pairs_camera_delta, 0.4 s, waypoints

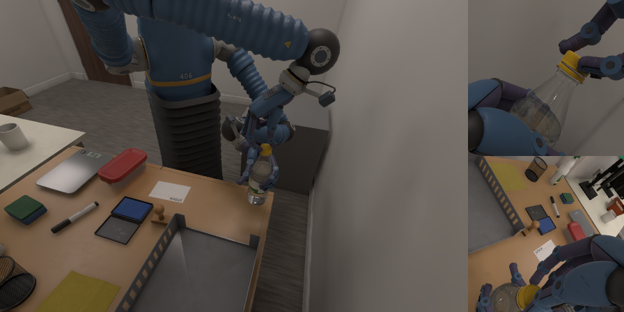R 87 -30 587, 8 76 64, -100 9 2, 22, tips 12 25 144, 26 62 142, 4 62 143, -9 36 58. L 61 71 632, -16 77 -62, -99 -10 13, 50, tips 14 1 144, 22 -69 142, 5 -59 143, -11 -68 139. Camera 609, 2 -78 -63

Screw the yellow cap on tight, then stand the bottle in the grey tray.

R: position x=-1 y=+1 z=+1 rotation rx=+0.0 ry=+0.4 rz=+0.4 grip=-14 thumb thumb_x=+4 thumb_y=+12 thumb_z=+0 index index_x=-2 index_y=-7 index_z=-2 middle middle_x=+1 middle_y=-7 middle_z=-3 ring ring_x=+0 ring_y=-1 ring_z=+0 | L: position x=+1 y=-1 z=-1 rotation rx=+0.5 ry=-0.3 rz=-0.8 grip=-15 thumb thumb_x=+2 thumb_y=-14 thumb_z=+2 index index_x=-1 index_y=+12 index_z=-2 middle middle_x=+0 middle_y=+4 middle_z=-2 ring ring_x=+0 ring_y=+4 ring_z=-1
